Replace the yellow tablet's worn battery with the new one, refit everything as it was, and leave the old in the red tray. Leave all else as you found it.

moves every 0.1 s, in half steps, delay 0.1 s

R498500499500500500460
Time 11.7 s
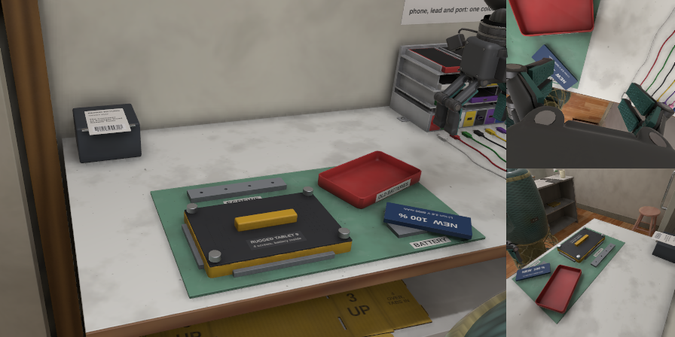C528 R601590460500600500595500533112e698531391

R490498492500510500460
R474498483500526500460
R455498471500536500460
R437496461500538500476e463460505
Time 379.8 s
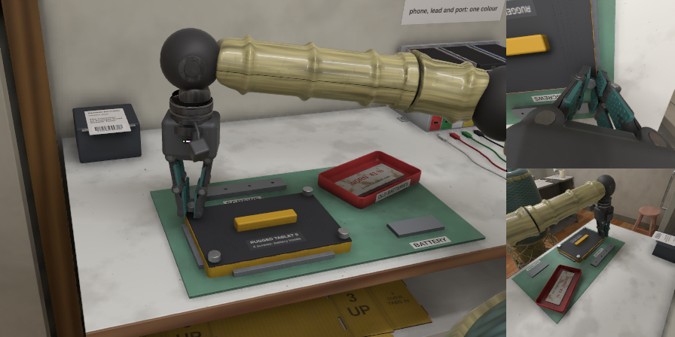C528 R484617436500600500403500525013e603571442

R500504500498600499500e501488498
R500504500498598499500e503482497
R500504500500598500500e503484497
R500504500500600500500e501484496
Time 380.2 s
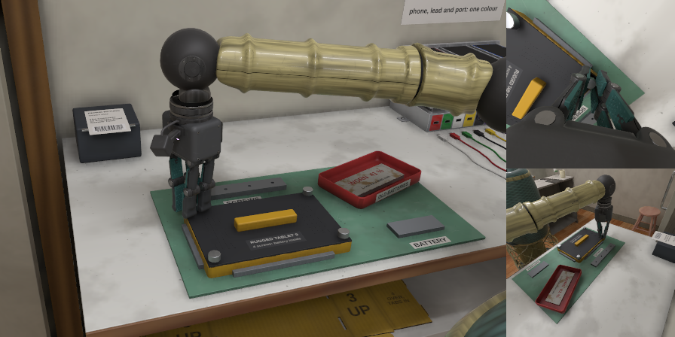C528 R484617436500600500447500585013e603568442

R500504500498600499500e501482496
R500504500498600499500e501482496
R500504500501600498500e499480496
R500504500501600498500e497480495
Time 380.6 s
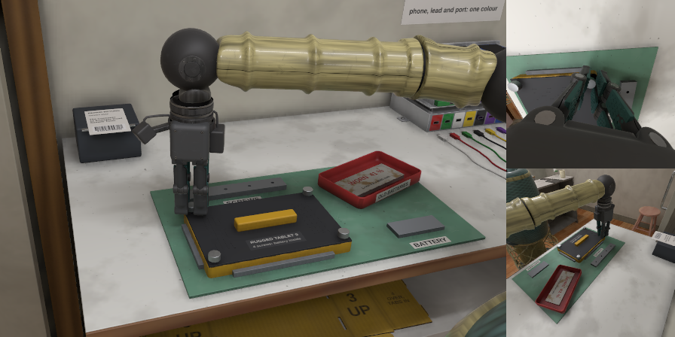C528 R484617436500600500520500598013e604563441

R500504500498602499500e500478494
R500504500498604499500e500476494
R500504500500604500500e500476494
R500504500500604500500e498476493
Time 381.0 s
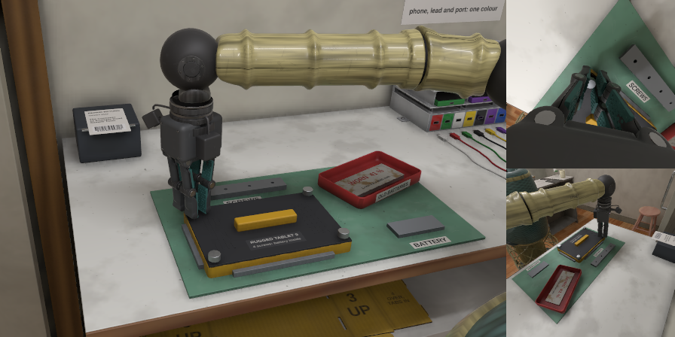C528 R484617436500600500584500555013e604558439

R500504500498604499500e501474492
R500504500500604500500e499474491
R500504500501604498500e497474491
R500504500498604499500e495472490
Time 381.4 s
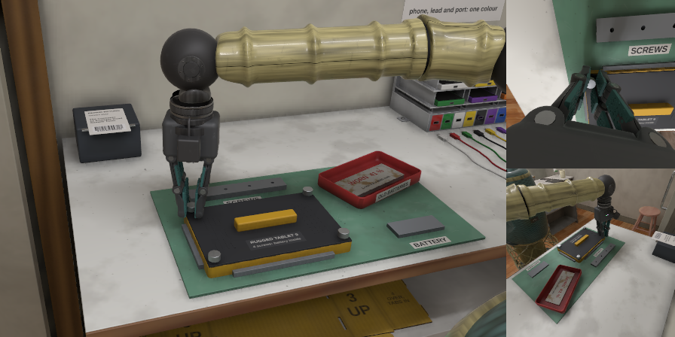C528 R484617436500600500598500479013e603552437

R500504500500604500500e495468488
R500504500501600498500e495470488
R500504500500566500500
hold
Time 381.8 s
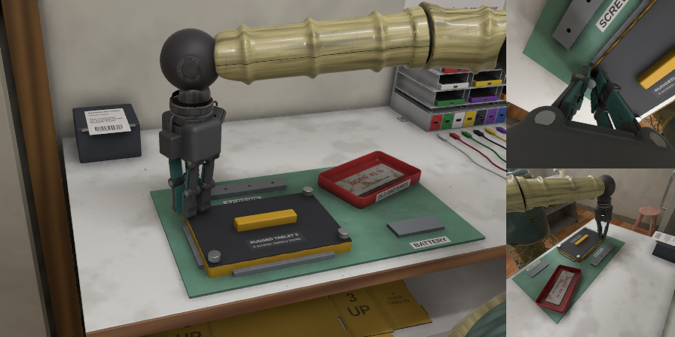C528 R484617436500600500558500418013e603546435

hold
hold
R500504500500500500511
R500504500500492500500
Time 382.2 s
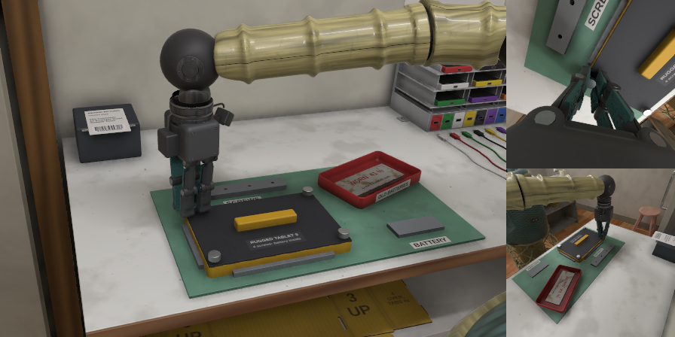C528 R484617436500600500554500416014e603546435

R500502500500454500500e500516506
R501498498500416500500e501528511
R500498500500400500500e502534513
R498498499500396500500
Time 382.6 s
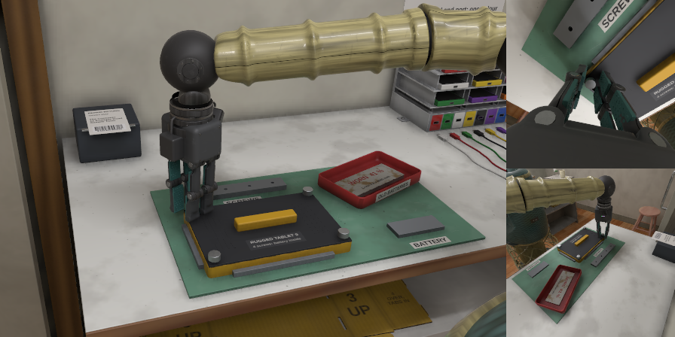C528 R484618436500600500584500446024e603551437

R498500499500396500500e499528510
R498500499500396500500e501532511
R502502501500396500500e501530509
R501500498500398500500e499528508
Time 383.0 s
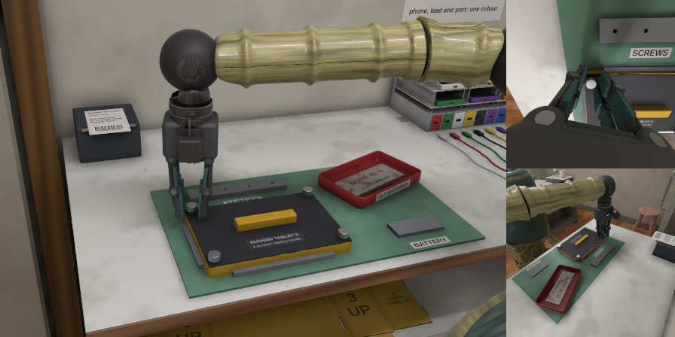C528 R484617437500600500597500523024e604557439

R499498497500398500500e498526508
R498500499500396500500e498522506
R500500500502396501500e500524506
R500498500502396501500e498522506
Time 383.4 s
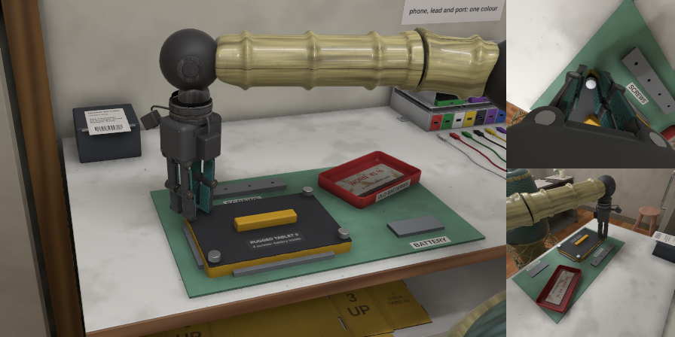C528 R484618436500600500552500586024e603563440

R500498500500398500500e496522505
R500502500500400500500
R500500500500400500500e499518504
R501498498500400500500e496524505
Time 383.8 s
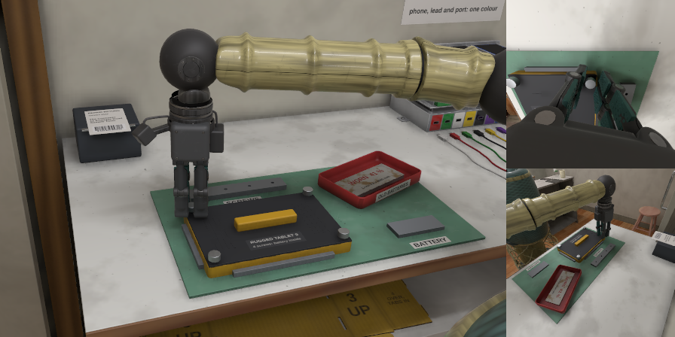C528 R484617437500600500476500597024e603567441

R498500499500402500500e501522504
R498500499500402500500e497518503
R501500498500402500500e497518503
R500500500500402500500
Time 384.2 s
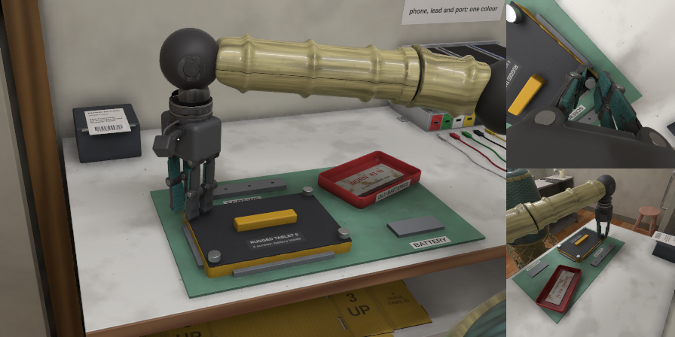C528 R484617436500600500416500554024e603572442

R500498500500402500500e499514502
R499498497500400500500e497522503
R500502500499400502500
R500500500499402502500e499512502
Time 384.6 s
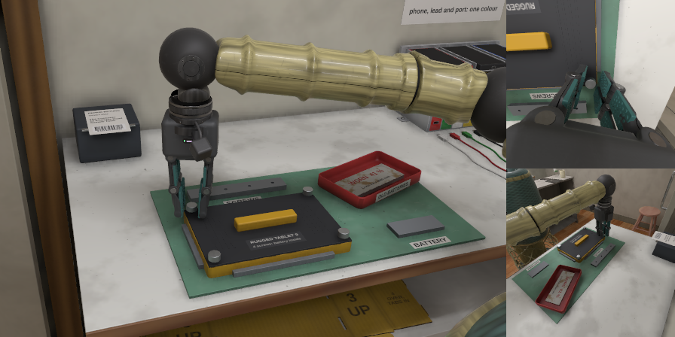C528 R484617436500600500402500481024e602575443

R500498500502402501500e499514502
R500500500502402501500e499514502
R500500500500402500500e499514502
R500498500500408500483e497512501
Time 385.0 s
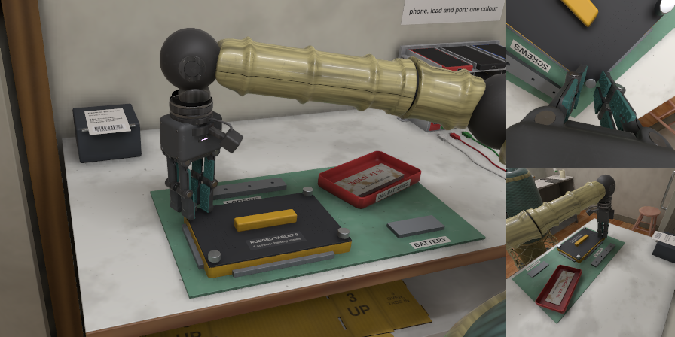C528 R484617436500600500442500419024e602578443

R498500499500442500500
R499500497500486500500
R501500498500540500500e500498500
R501500498500580500500e498494499
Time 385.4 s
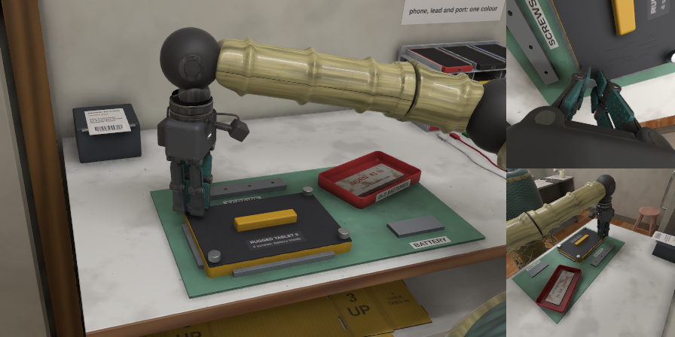C528 R484617436500600500468500405013e602578443

R501500498500596500500e503488499
R501500498500600500500e501486498
R498500499500600500500e501486498
R498500499498600499500e499484497
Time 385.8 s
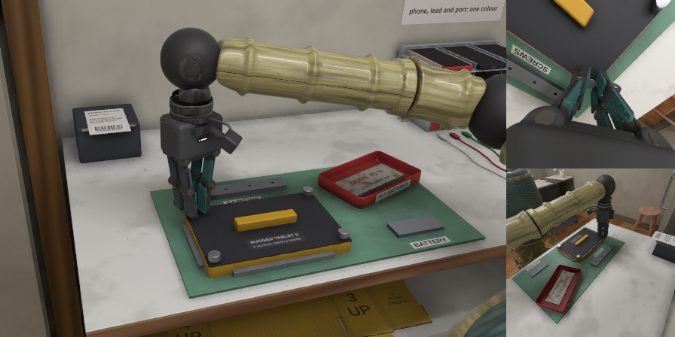C528 R484617436500600500413500451013e602575443

R498500499498598499500e499484497
R501500498500598500500e501486498
R501500498500600500500e501486498
R500500500500600500500e503482497
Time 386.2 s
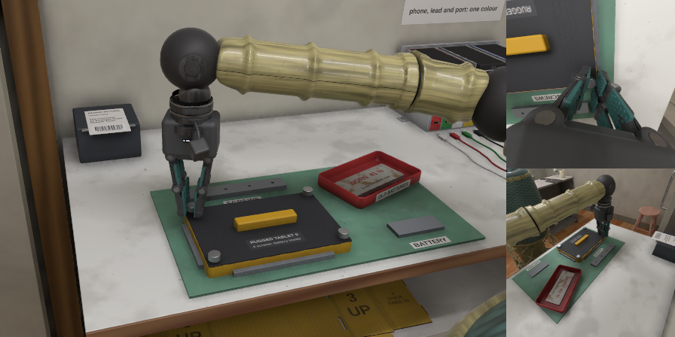C528 R484617436500600500403500525013e603572442

R498500499500598500500e501482496
R498500499498598499500e501482496
R498500499498600499500e501480496
R498500499500600500500e501482496
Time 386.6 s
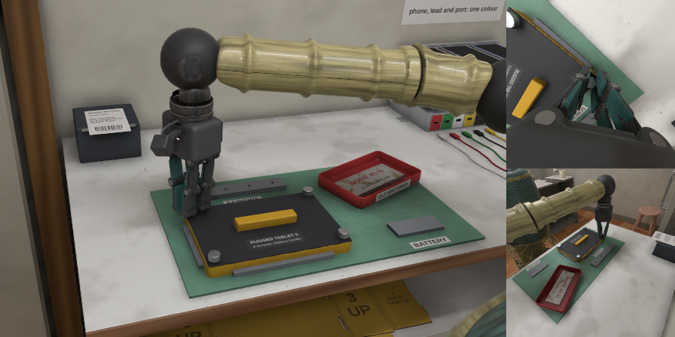C528 R484617436500600500447500585013e603568441

R500500500500598500500e501482496
R500500500498598499500e501482496
R500500500498600499500e499480496
R498500499498600499500e497480495
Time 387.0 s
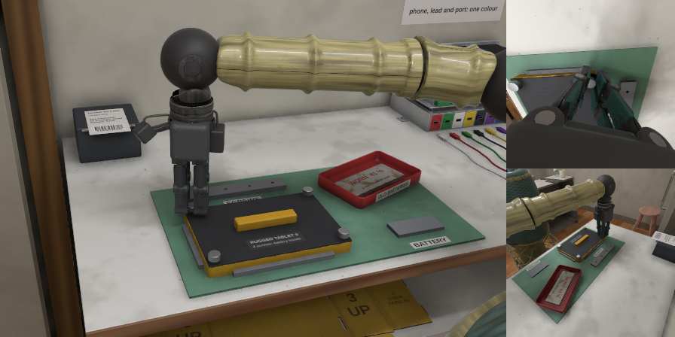C528 R484617436500600500520500598013e604563441

R498500499500602500500e496480494
R498500499500604500500
R500500500498604499500e498474493
R500500500498604499500e500478494
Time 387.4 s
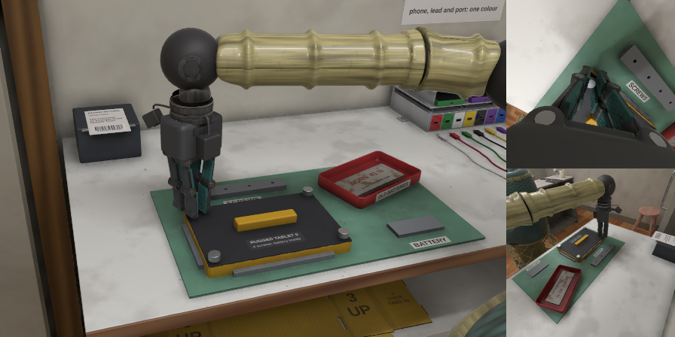C528 R484617436500600500584500555013e604558439

R500500500500604500500e498476493
R500500500501602498500e494476492
R498500499500602500500e497472491
R500500500500604500500e497470489
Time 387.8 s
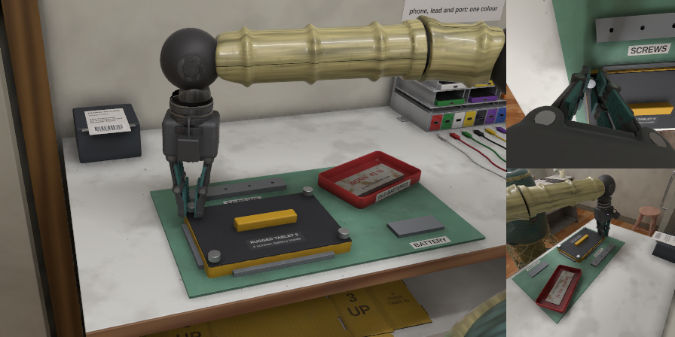C528 R484617436500600500598500479013e603552437

R500500500500604500500e495468488
R500500500498600499500e495470488
R500500500498564499500
R500500500500522500500
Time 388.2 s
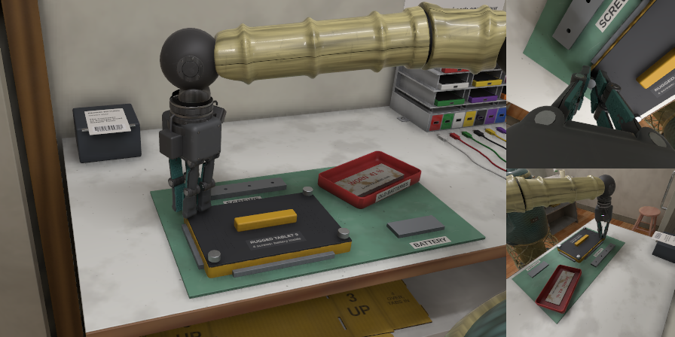C528 R484617436500600500557500418013e603546435

hold
hold
R500500500500500500511
R500500500500492500500
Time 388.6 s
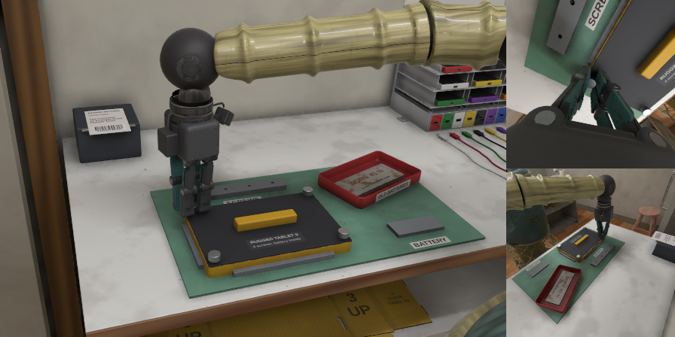C528 R484617436500600500554500416014e603546435

R500500500500454500500e499518508
R499500497500416500500e500532513
R500502500500400500500e501530511
R500500500500396500500e501530511
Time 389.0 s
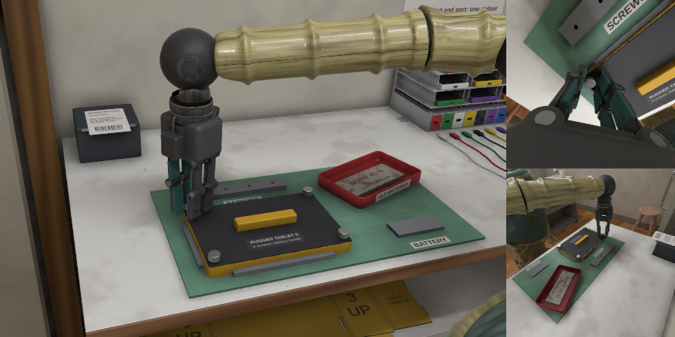C528 R484617436500600500589500455024e603551437

R501498498500396500500e501530511
R498500499500398500500e499530510
R498500499500398500500e499528508
R500500500502396501500e502524507
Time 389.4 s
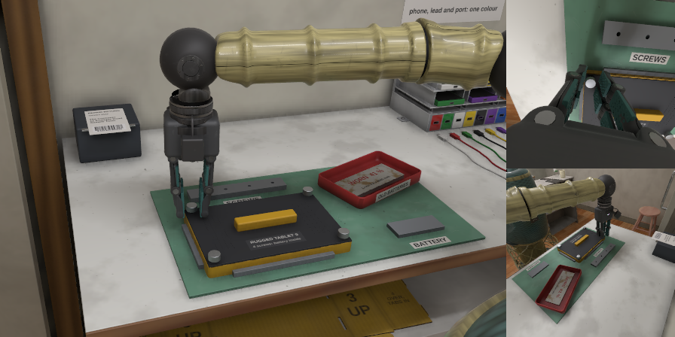C528 R484617436500600499595500532024e603558439

R500500500502396501500e500524506
R501500498500396500500e496526507
R498502499500396500500e500524506
R500500500500398500500e498522506
